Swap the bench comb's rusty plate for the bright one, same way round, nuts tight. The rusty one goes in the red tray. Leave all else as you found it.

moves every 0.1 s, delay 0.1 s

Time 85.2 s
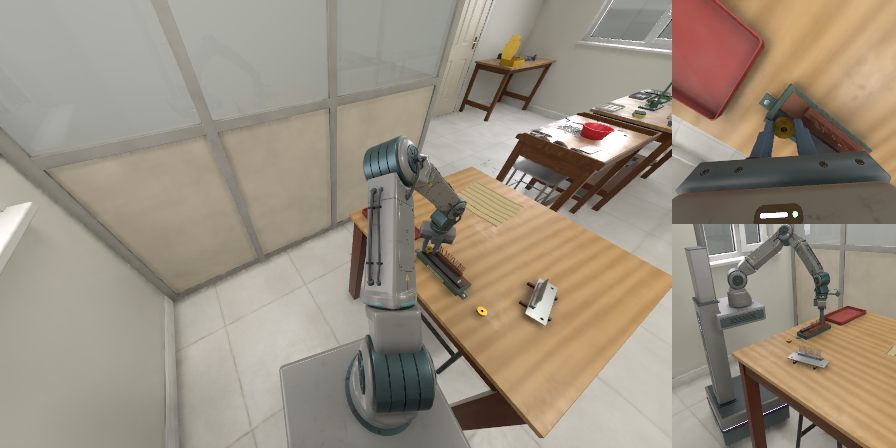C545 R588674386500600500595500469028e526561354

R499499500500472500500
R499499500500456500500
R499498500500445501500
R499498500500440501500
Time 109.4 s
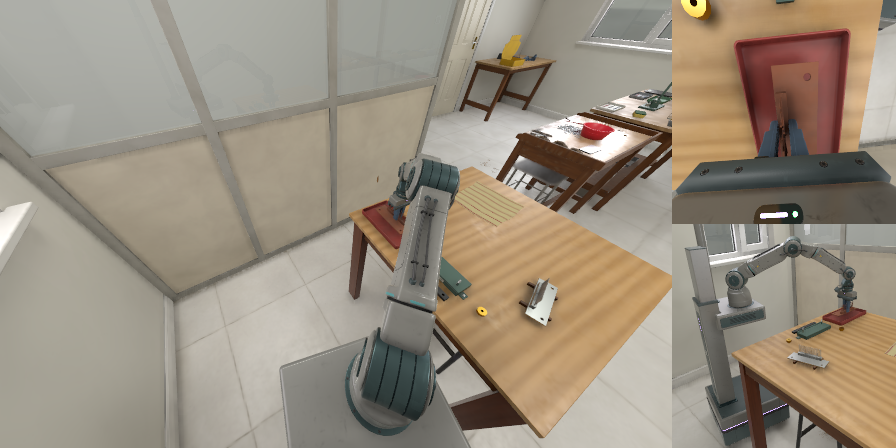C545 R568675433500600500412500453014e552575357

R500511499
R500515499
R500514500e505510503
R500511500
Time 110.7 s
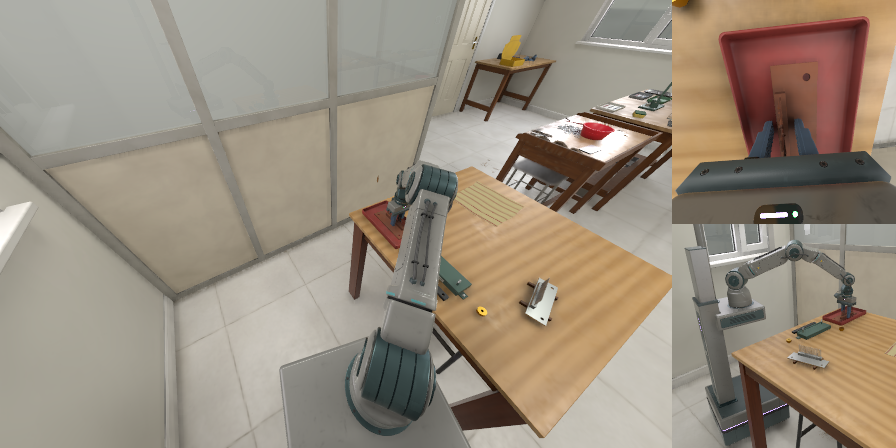C545 R567683433500600500412500453030e553580358

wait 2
R500493500
R500483500
R500469500
R502459499
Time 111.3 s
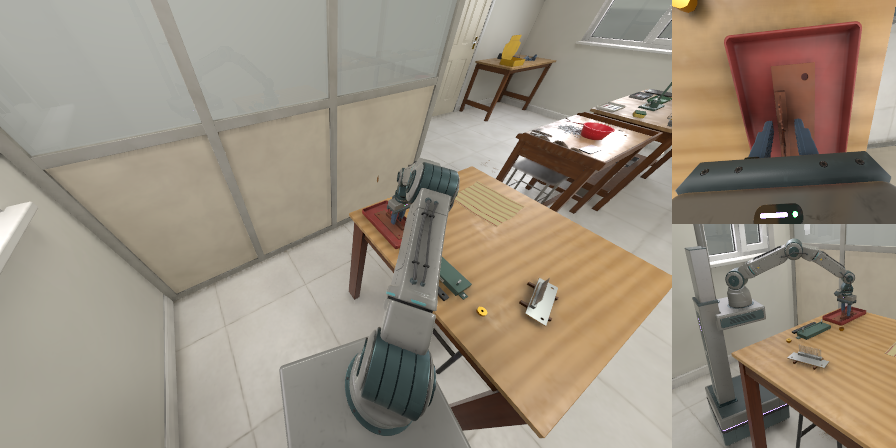C545 R567677433500600500412500453030e553576357

R509456493500503500500
R518461484500506500503
R532476471499511500500
R543490461499515500500
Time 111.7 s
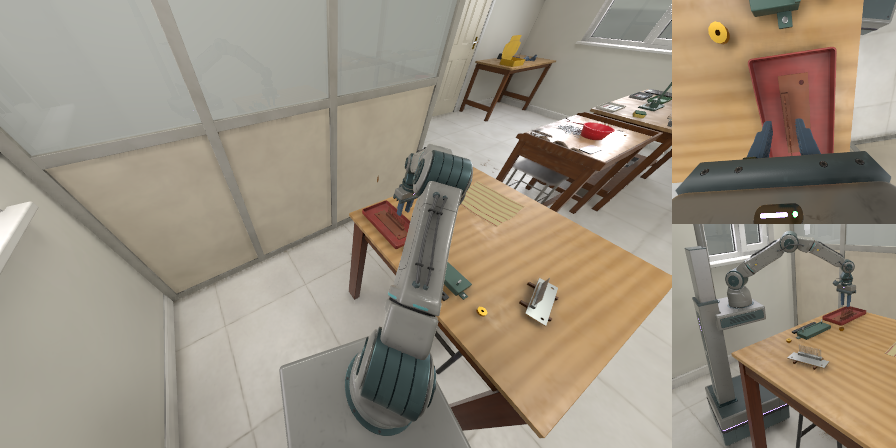C545 R572662428500600501409500458033e553568352

R548499457500518500500
R548500456500518500500
R548500456500517500500
R548500457500517500500
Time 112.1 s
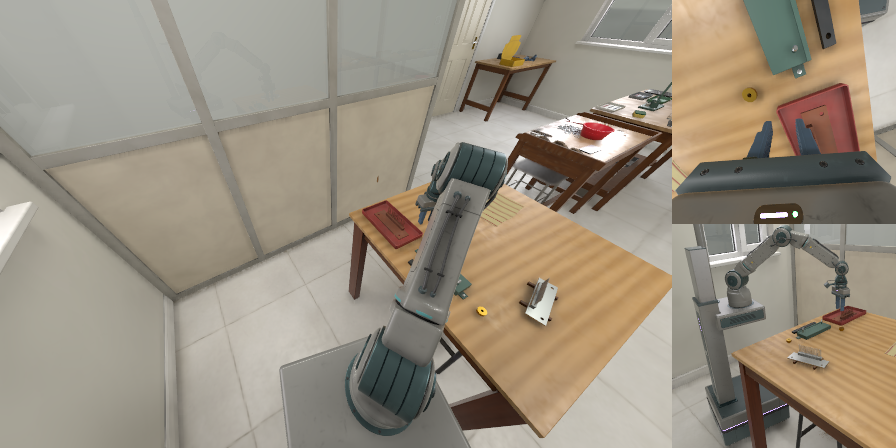C545 R592661411500600500402500481033e560559342

R549500457500518500500
R548500457499518500500
R548500456499517500500
R548500457500517500500
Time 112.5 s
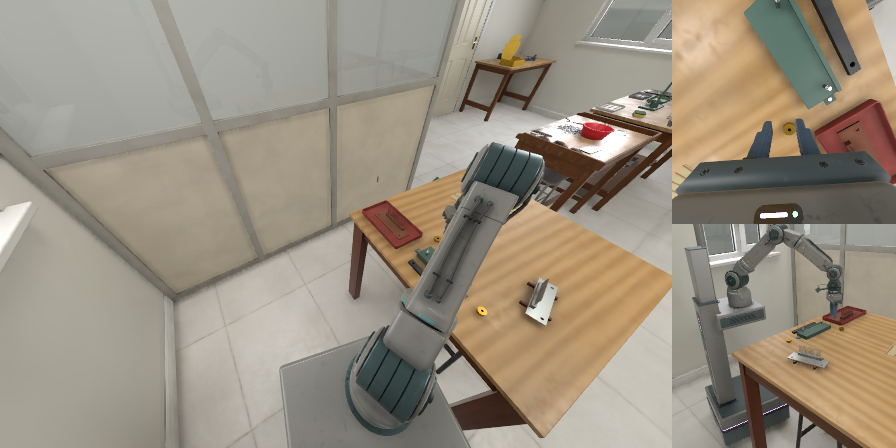C545 R614661391500600500400500509033e570555332

R549500456500517500500
R548500457500517500500
R548500457500517500500
R548500457500517500500
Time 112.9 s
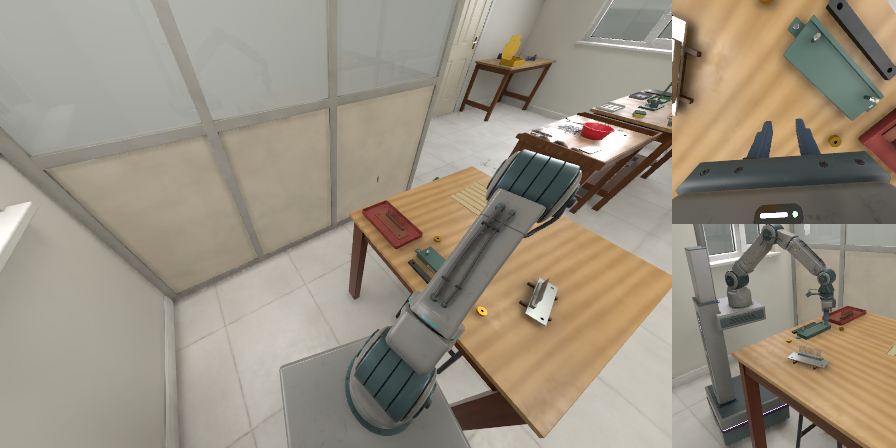C545 R634661373500600500406500533033e578555324

R549500456500518500500
R548500457500518500500
R548500456499517500500
R546500458499516500500
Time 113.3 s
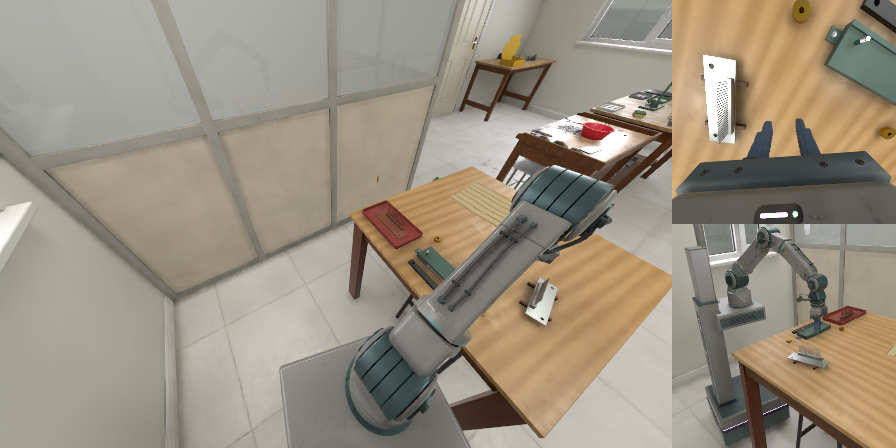C545 R654661355499600500417499555033e587559318

R542500462500515499500
R535501468500513499500
R523506479500509500500
R512510490
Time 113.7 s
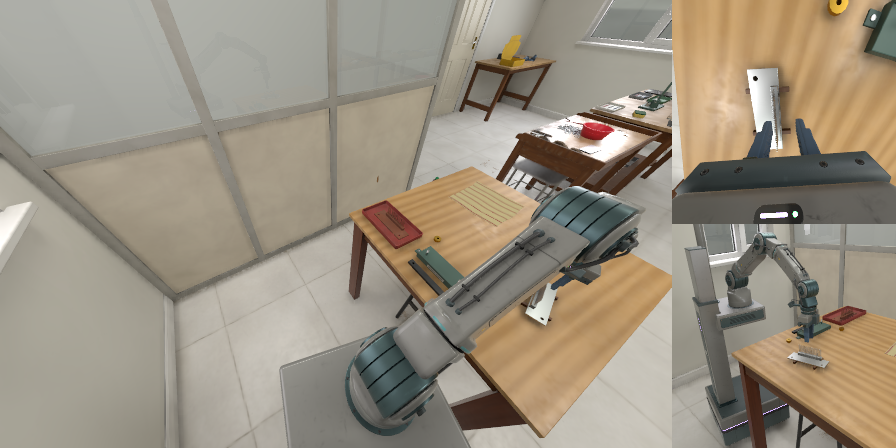C545 R668662341500600500428500570033e595565313

R504508497
R501503499500501499500
hold
R500500500500500500500
